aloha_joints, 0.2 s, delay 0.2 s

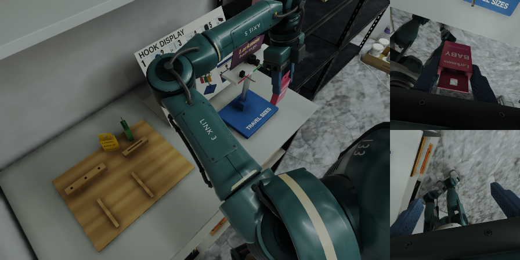R joints 149 73 -118 112 -61 111 -118, 330 -352 370, -3 2 -100, -37 -93 -1, 110. L joints 101 20 -83 91 -64 96 -74, 401 12 295, -22 -14 -96, 52 -85 0, 49. Torso joints 453. Base. Camera 3 365 756, 56 -15 -81, -28 -96 -2
[1.769, 0.348, -1.455, 1.591, -1.119, 1.678, -1.287, 0.44, 2.600, 1.277, -2.058, 1.961, -1.071, 1.942, -2.055, 1.00, 0.453, 0.000, 0.000, 0.000]

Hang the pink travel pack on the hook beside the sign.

[1.764, 0.339, -1.456, 1.408, -1.155, 1.767, -1.510, 0.42, 2.600, 1.278, -2.058, 1.961, -1.071, 1.942, -2.055, 1.00, 0.453, 0.000, 0.000, 0.000]
